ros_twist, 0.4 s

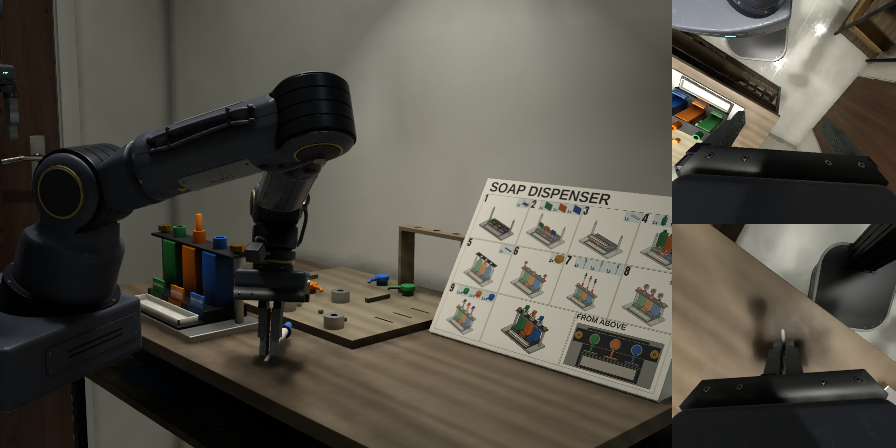R 251 -376 807, -24 -5 -97, -22 98 0, 5. L 311 230 1124, 0 0 -100, 0 100 0, 110. Base. Camera -790 -903 1192, 92 37 -16, 37 -93 0

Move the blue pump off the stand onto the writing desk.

right_twist: {linear: {x: 0.000, y: -0.002, z: -0.023}, angular: {x: 0.00, y: 0.00, z: 0.00}}
right_gripper: {position: 0.000}
left_twist: {linear: {x: 0.000, y: 0.000, z: 0.000}, angular: {x: 0.00, y: 0.00, z: 0.00}}
left_gripper: {position: 0.110}
cmd_vel: {linear: {x: 0.000, y: 0.000}, angular: {z: 0.000}}
